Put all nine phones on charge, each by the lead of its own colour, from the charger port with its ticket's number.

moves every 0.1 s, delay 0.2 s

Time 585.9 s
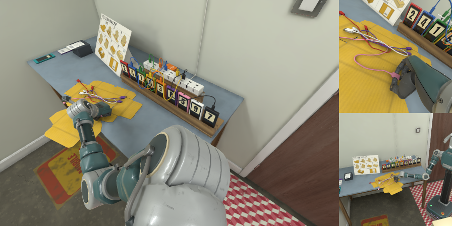C549 R409659384478597510542500591003t518533606i518559608m506544565r491540558l479540553e454618284 E420549

R487461510502500501500t501513494i502486492m500501498r499501498l500501499
R484452516504501502500t501509496i502489495m500501498
R483448521506502502500i502489494r500501499l500501499
R484446524508503502500r500502499
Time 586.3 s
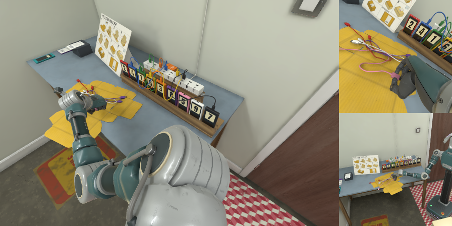C549 R404644389476596513543498590004t518533607i518559609m506545563r490541556l478541551e449612289 E420549

R484445525509503502500
R485444526510503502500
R486444526511504501500
R487445525512504501500
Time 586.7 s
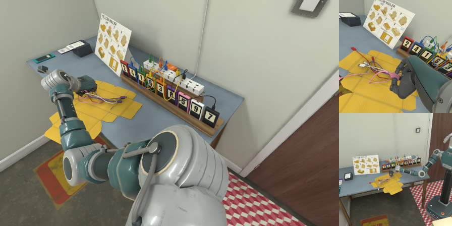C549 R397622400475593526547489588004t518532607i518559609m506545562r490543556l478542551e443602297 E420549

R488445524513504502500
R491443523513505502500
R493442521513505501500
R495441516513505499500
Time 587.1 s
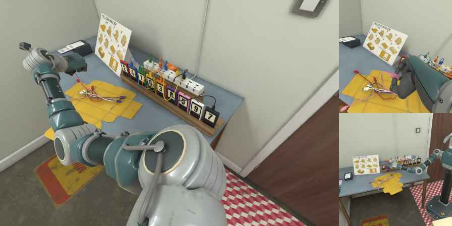C549 R391599412475587543553475581004t518532607i518559609m506545562r490543556l478542551e439590306 E420549

R497441512513505498500
R500443507512505497500t500511494i502488492m500500501
R503449503510505496500t500513493i503486491
R504457500508504495500t501515492i504484490
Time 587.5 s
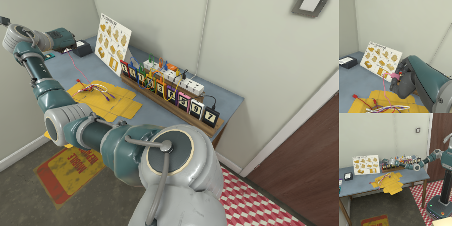C549 R390575418481578559558460571004t518533607i518559609m506545562r490543556l478542551e438578313 E420549

R505463500507504496500t502517490i504482488
R504471500506503497500t502518489i504481487
R503478499504502498500t502519488i504480486
R502487498502501499500i504480486
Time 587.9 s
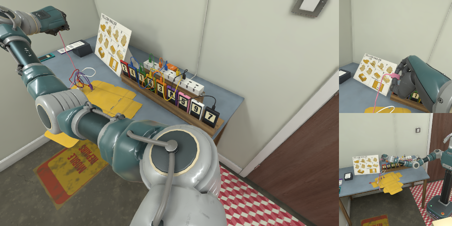C549 R391559419490573568559450563004t517533607i518559609m506545563r490543556l478542551e437570315 E420549

Rt503519489
hold
hold
hold
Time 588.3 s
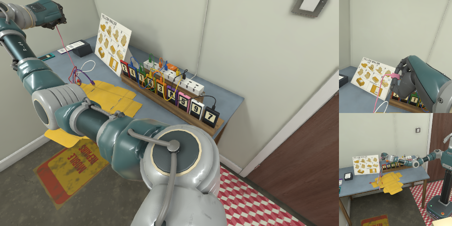C549 R392556419491572569559448562004t517533607i519559609m506545563r490543556l478542551e437568316 E420549

R502499498
R503499497
hold
hold
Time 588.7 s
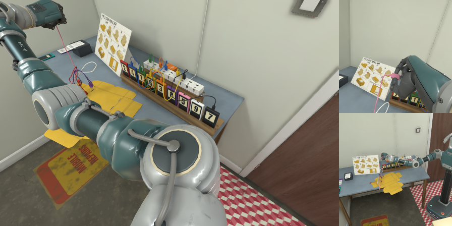C549 R392556419491572569559448562004t517533607i519559609m506545563r490543556l478542551e437569316 E420549

hold
hold
hold
hold
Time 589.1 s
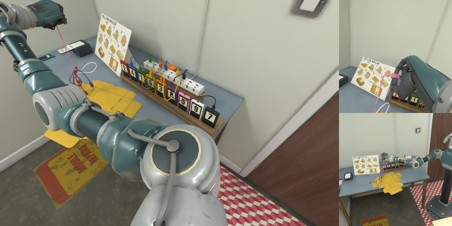C549 R392556419491572569559448562004t517533607i519559609m506545563r490543556l478542551e437569316 E420549

hold
hold
hold
R502495498e499493500
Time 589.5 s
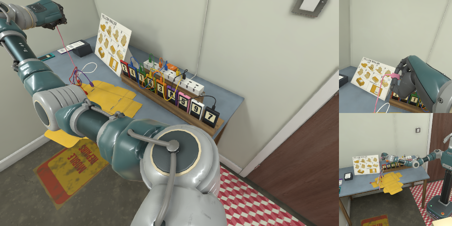C549 R392556419491572569559448562004t517533607i519559609m506545563r490543556l478542551e437569316 E420549

R502489498e499487500
R501483498e500481501
R501477498e501476502
R502475498e501475503
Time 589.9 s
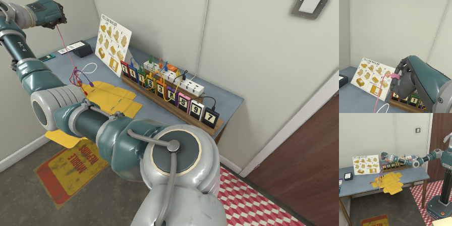C549 R392555419491572569559448562004t517533607i519559609m506545563r490543556l478542551e436568315 E420549

R502476498e501476503
R502482498e501480502
R501482498e501479502
R501479497e501478502
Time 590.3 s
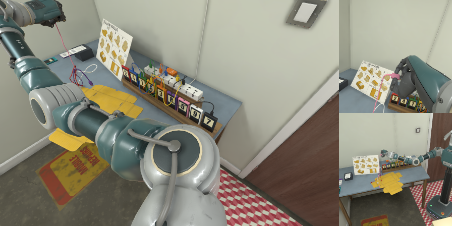C549 R392554419491572569559448562004t517533607i519559609m506545563r490543556l478542551e436567315 E420549

R502478497e501478503
R502479498e502478502
R502479498e501477503
R502480498e501478502
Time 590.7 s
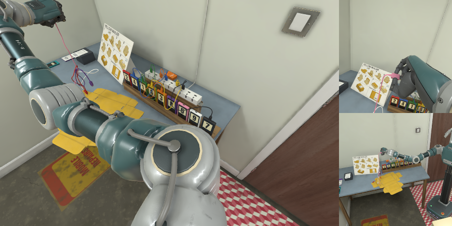C549 R392554419491572569559448562004t517533607i519559609m506545563r490543556l478542551e436568315 E420549

R502479498e501478502
R502482498e501480502
R502482498e501480503
R501483498e502480502
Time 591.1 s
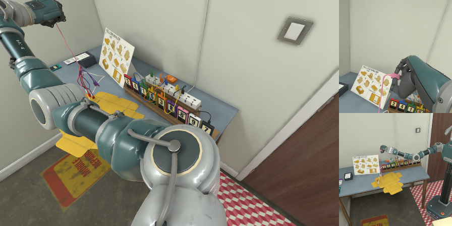C549 R392554419491572569559448562004t517533607i519559609m506545563r490543556l478542551e436567315 E420549

R501479498e502477502
R502478497e501477502
R502480497e501478502
R502485498e502481502
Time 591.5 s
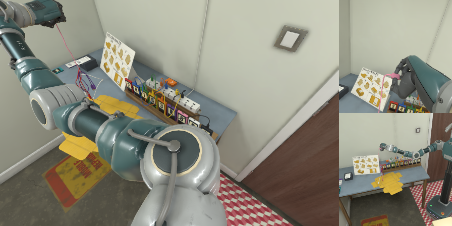C549 R392554419491572569559448562004t517533607i519559609m506545563r490543556l478542551e436569315 E420549

R502492498
hold
hold
hold
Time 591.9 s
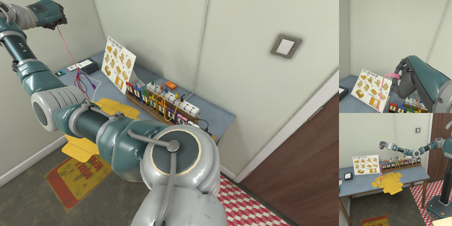C549 R392556419491572569559448562004t517533607i519559609m506545563r490543556l478542551e436569315 E420549

hold
hold
hold
Rt504519489i504480485
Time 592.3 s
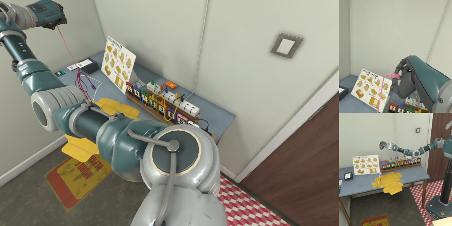C549 R392556419491572569559448562004t517533607i519559609m506545563r490543556l478542551e436569315 E420549

hold
hold
hold
hold
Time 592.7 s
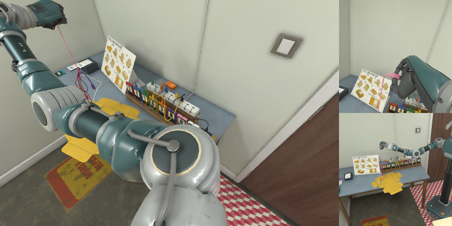C549 R392556419491572569559448562004t518533607i518559609m506545563r490543556l478542551e436569315 E420549

hold
hold
hold
hold
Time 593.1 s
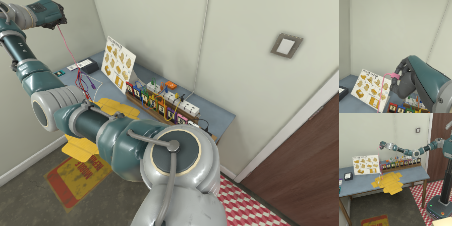C549 R392556419491572569559448562004t518533607i518559609m506545563r490543556l478542551e436569315 E420549

hold
hold
hold
hold
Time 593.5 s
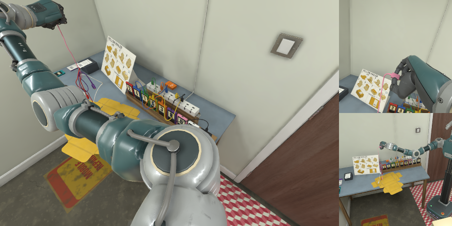C549 R392556419491572569559448562004t518533607i518559609m506545563r490543556l478542551e436569315 E420549

hold
R503490497501500500500
R506480495502501499500
R509469493504501499500
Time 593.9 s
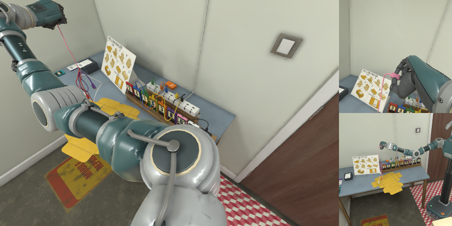C549 R392555419491572569559448562004t518533607i518559609m506545563r490543556l478542551e436569315 E420549

R511462491505502499500
R515454489506502498500
R520449485507503497500
R526450481507504497500
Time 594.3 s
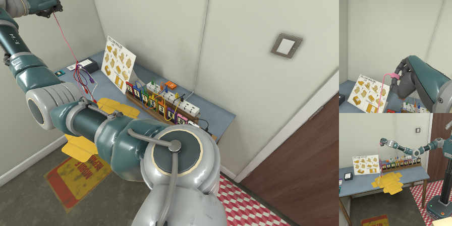C549 R396540417494567574559443557004t518533607i518559609m506545563r490543556l478542551e436565314 E420549

R531452477508505497500
R535457473509505496500
R537463470509505496500e498512493
R537474470507504497500
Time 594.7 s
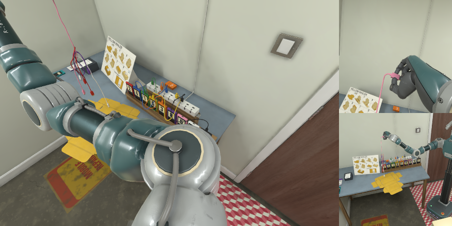C549 R408520409502559581559434546004t518533607i518559609m506545563r490543556l478542551e435567312 E420549

R535483470506503498500
R532492473504503498500
R527497477503502498500
R522500482502502499500
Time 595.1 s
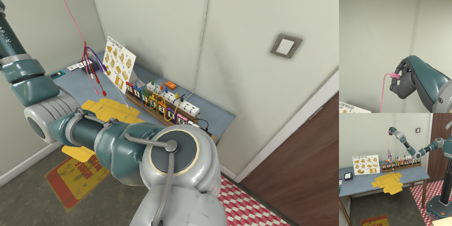C549 R423512398508551585559428538004t518533607i518559609m506545563r490543556l478542551e434575309 E420549

R517500486502502499500
R510499491
R504499495
hold
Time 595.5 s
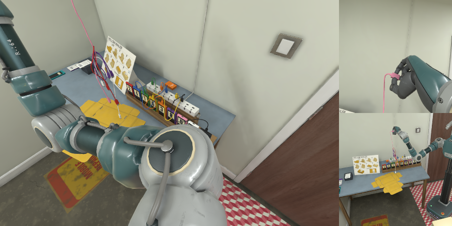C549 R430513392510549587558427535004t518533607i518559609m506545563r490543556l478542551e435580307 E420549

hold
hold
hold
hold
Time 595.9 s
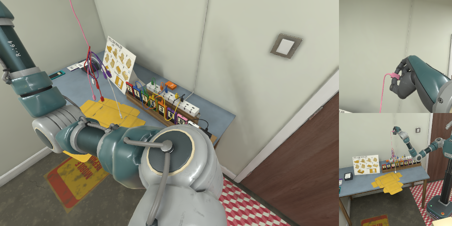C549 R430513392510549586558427535004t518533607i518559609m506545563r490543556l478542551e435580307 E420549

hold
hold
hold
hold
